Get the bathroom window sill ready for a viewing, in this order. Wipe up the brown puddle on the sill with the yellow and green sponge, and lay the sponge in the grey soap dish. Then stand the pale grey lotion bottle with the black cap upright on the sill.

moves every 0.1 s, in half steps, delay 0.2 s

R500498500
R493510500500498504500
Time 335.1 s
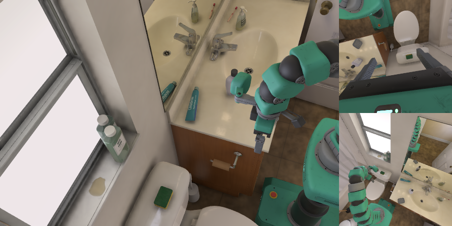C554 R546713371500600500460499409110e605651385

R481530500498496511500
R468552502499496516500
R456572503498494522500
R447586505498492527500
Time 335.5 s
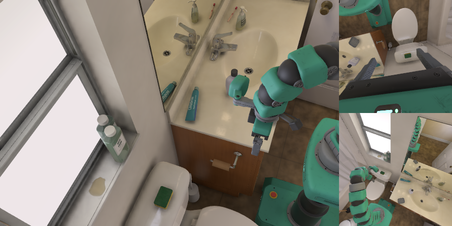C554 R542720371493600499462496408110e605653386

R446590507497492528500
R446592504498494529500
R446590507498494529500
R445588506498494529500
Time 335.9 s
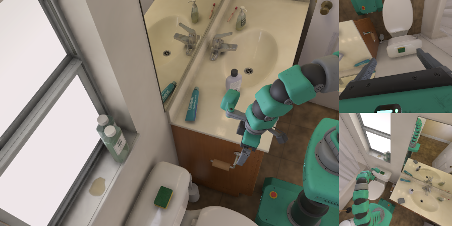C554 R528742372472596496469487406110e604660387

R446588507498494529500
R446588507499496532500
R448588508500496531500
R448588508501496529500
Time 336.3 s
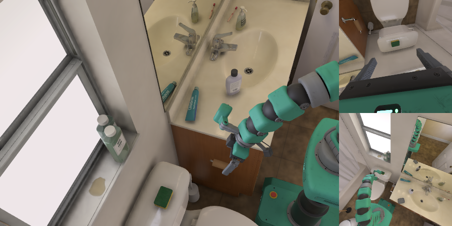C554 R516763374452588493477480405110e598669387

R445588509500498531500
R447592510501498529500
R447586510501500529500
R447588510503502530500
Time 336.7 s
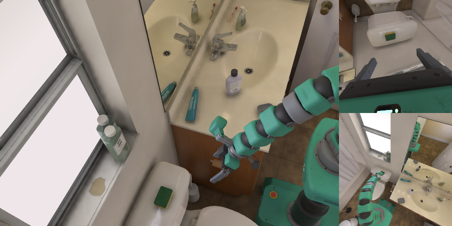C554 R504783376436576493483477404110e585682385

R445586509505502529500
R448586508506502528500e424606437
R448584508508504526500e430612431
R447580505508508526500
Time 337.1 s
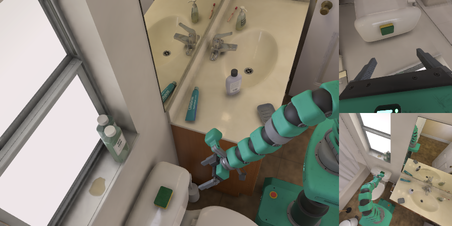C554 R492802378422562496486477404110e568702375

R447578505510510525500
R450576502512510522500
R449574499515512521500
R449572499516514519500
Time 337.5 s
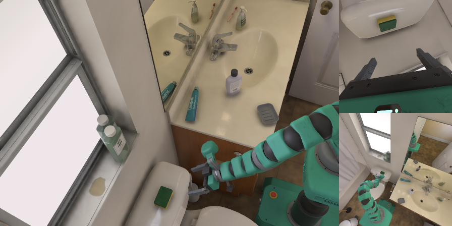C554 R481818378413550505484481403110e555728361

R450570493517516518500
R451570491517518518500
R455564486518518516500
R458562488518520513500
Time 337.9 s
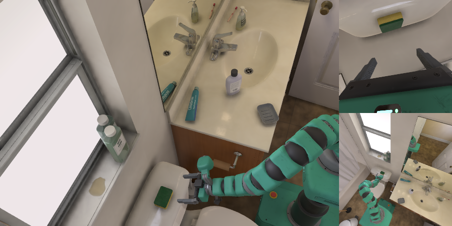C554 R470834377409536521474491404110e546753349

R469550490515516509500
R478534494512510507500
R489516495506506506500
hold
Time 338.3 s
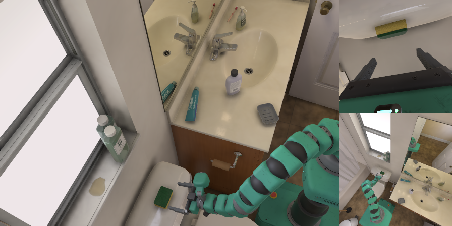C554 R462844376410525536462500407110e539769345

hold
hold
hold
hold
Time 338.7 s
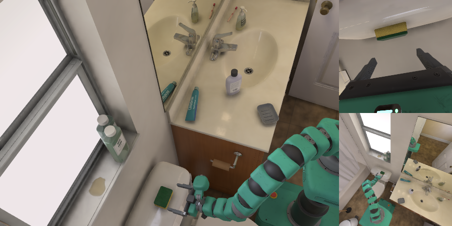C554 R462846376410524537461500408110e538771345

hold
R500494500
hold
hold
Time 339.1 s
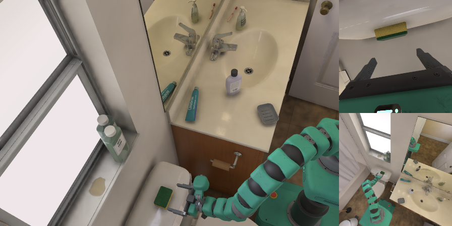C554 R462845376410524537461500408110e538771345

hold
R491514504
R479532508
R471544513
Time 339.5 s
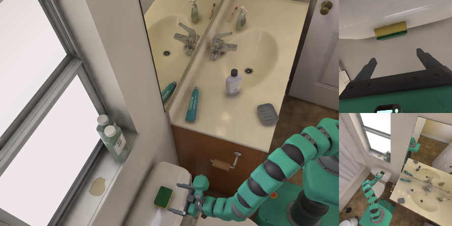C554 R460848376411524538461500408110e538772346

R470546514
R469546516
R467536515
R473528514
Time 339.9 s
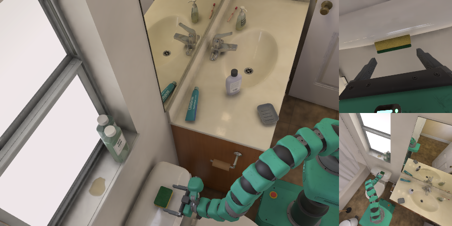C554 R454857379411524538461500408110e532783352

R478518510
R485506505
hold
hold
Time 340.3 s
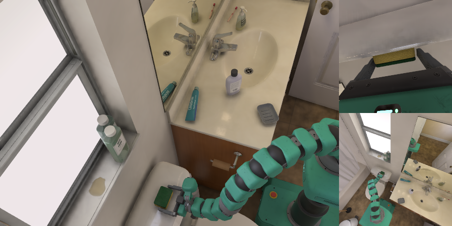C554 R449862381411524538461500408110e529788357

R503498499501500498466
hold
hold
hold
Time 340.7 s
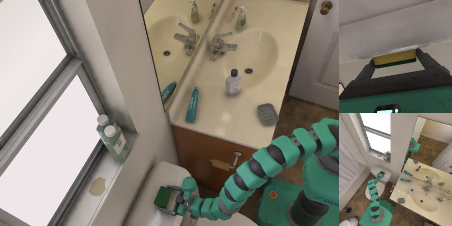C554 R449862381411524538461500408079e529788357

hold
hold
R504474498
R505450496
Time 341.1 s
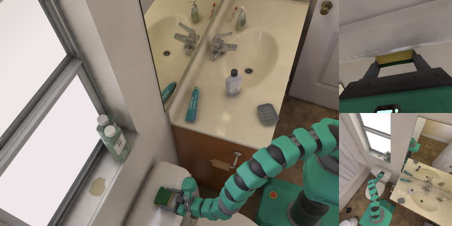C554 R449861381411525538461501408078e529788357

R502424489500498500500
R495412485
R484406476501496498500
R473406467501494498500
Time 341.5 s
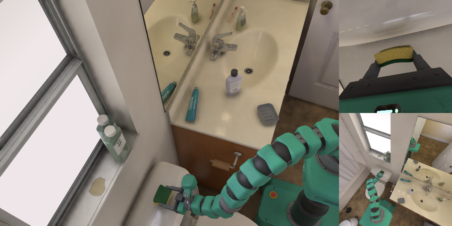C554 R448845378410525536463501407077e531774354

R467400466501494498500
R467404466502494497500
R466404467501492498500
R466404467501492498500
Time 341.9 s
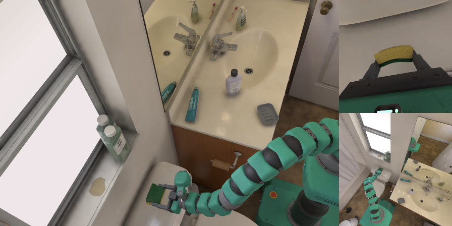C554 R442827372409526533467502406077e532756352

R468406468501492498500
R465400469500490500500
R464404471500490500500
R461402471500488500500
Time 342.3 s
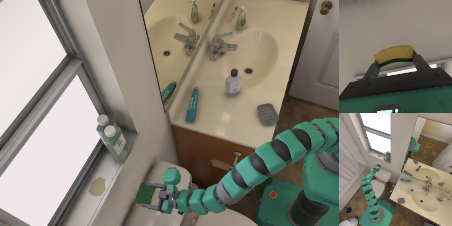C554 R434806365408527527473503404077e533740353

R459402472499488502500
R454406479498488503500
R447410479498486503500
R443410486498484503500
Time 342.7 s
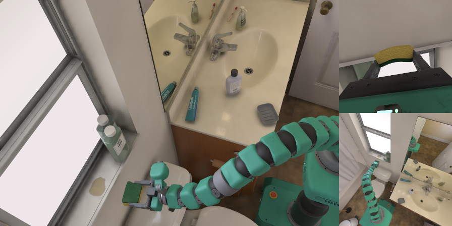C554 R425785359406527519481503402077e533728357

R442422490498484503500
R446432492497486505500
R458452495497488505500
R472464497498490503500
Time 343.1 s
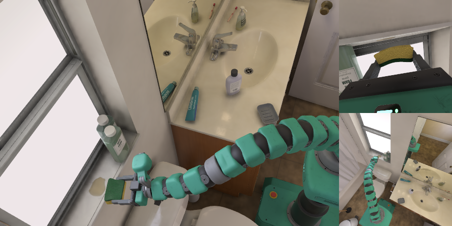C554 R412769357404526509491501400077e528724363

R487480499
R496490500
hold
hold
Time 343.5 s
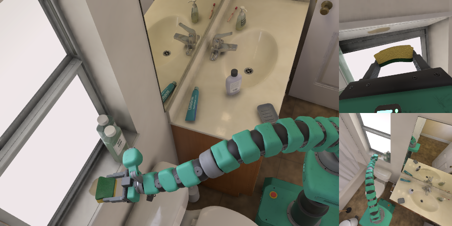C554 R408764356403525504496500400077e527723366

hold
R486512500
R467528503
R450546504
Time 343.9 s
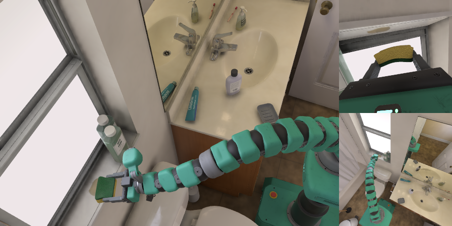C554 R407765357403524504495500400077e525725366

R445548509
R453548508501500503500
R463540507
R476534504
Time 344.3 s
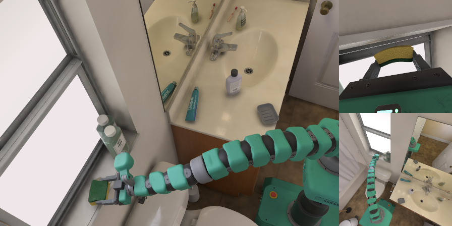C554 R395777359403525505495500400077e517741366

R487526502
R483514508
R473506514
R471504520
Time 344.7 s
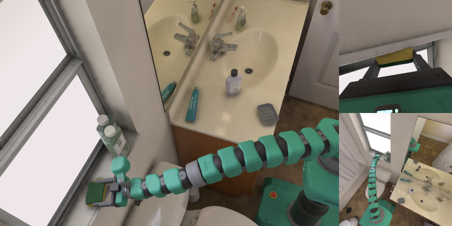C554 R391782360403524505495500400078e514750367

R476500523
R488502530
R502500534
R515500537e510462518
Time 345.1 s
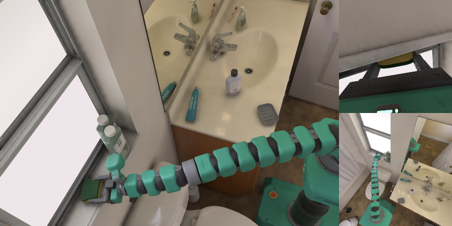C554 R388782365403524504496500400078e510758372

R521502534e512458526
R529506525e515460533
R534502521e522464533
R537500509
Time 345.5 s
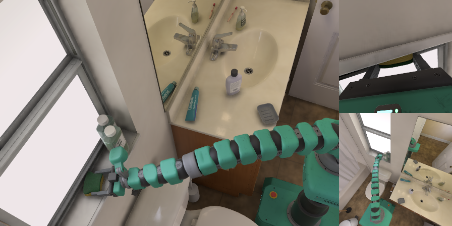C554 R392782371403523504496500400078e513749378

R535504496
R520500482
R503498469
R490500459
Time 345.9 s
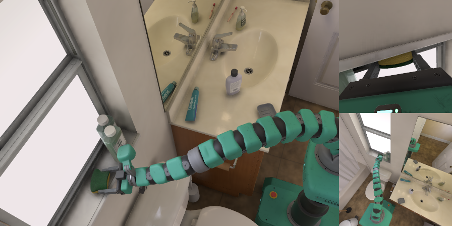C554 R397782370403523505495500400078e517746380

R488498459
R493490463
R500476465
R519458469
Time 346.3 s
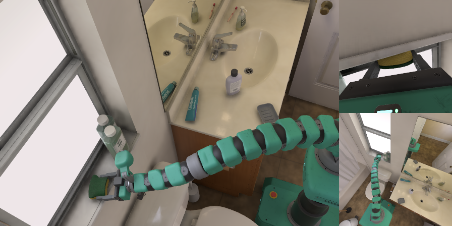C554 R395782363403524504496500400078e515746373

R540442473
R557446476
R568466469
R560476478501500498500
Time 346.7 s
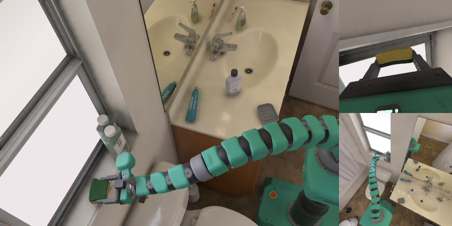C554 R404771356403523504496500400078e522735368

R544484485
R523494493
R509496496
hold
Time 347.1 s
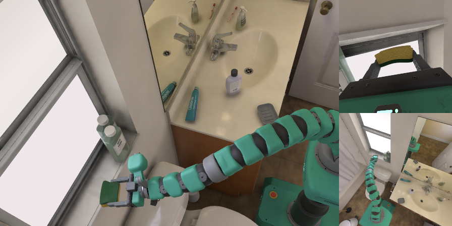C554 R412769353403524504496500400078e530728364

hold
R514500516498508499500
R528506534498518499500
R543508548496526500500
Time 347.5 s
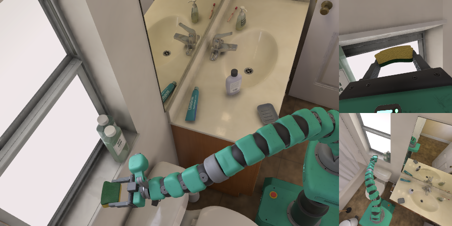C554 R413770355403524506494499400077e531727363

R554518561495532497500
R563520569495536497500
R565522570494538499500
R568522573494540499500
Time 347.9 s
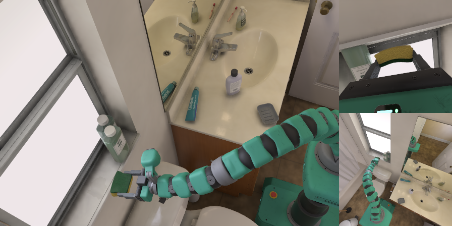C554 R426774369408526529469495405077e537723358

R571528575495540497500
R572528573495538497500
R574528574495538497500
R575530572492540497500
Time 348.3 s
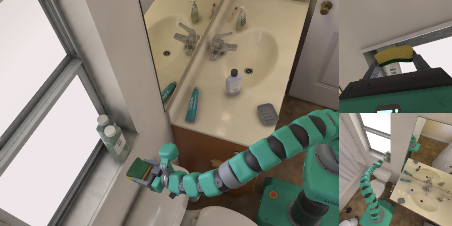C554 R439779383417528549447492415077e541721355

R575526572494540499500
R576526571494538499500
R580526573494540499500
R579526570494540499500
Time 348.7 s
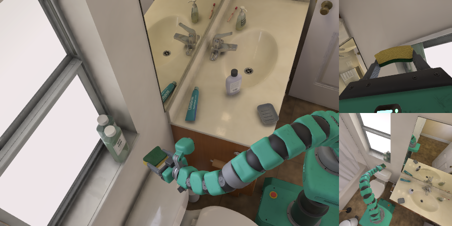C554 R456785399434532568426488434077e542720356

R578526567494540499500e496504514
R581526567492538497500e496504518
R579524566494538499500e492500532
R581520567494540499500e485498543
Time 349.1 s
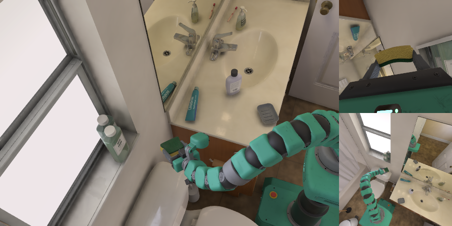C554 R473792414455537581411486457077e542720359

R580522564495540497500e483500546
R580522561495538497500e482502548
R581524559494538499500e485504552
R582526558494538499500
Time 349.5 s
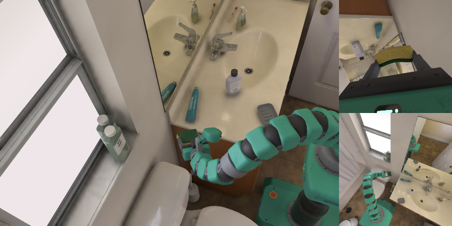C554 R492798429483542589402485488077e539720367

R582524558495538497500
R583524556493540496500
R582524553492538497500
R581524552494538499500
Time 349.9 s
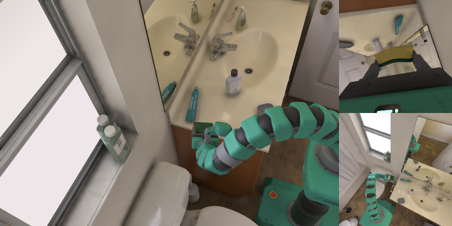C554 R508803440506546589402486513077e536721380

R582524550494538499500
R580524549495538497500
R581522548495538497500
R580524545494538499500
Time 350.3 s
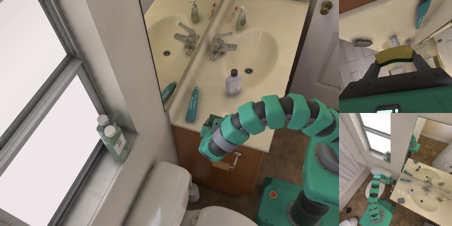C554 R525809451530550581409488540077e535722395

R580522545494538499500
R575522542494536499500
R575522542496536500500
R576522540497536498500
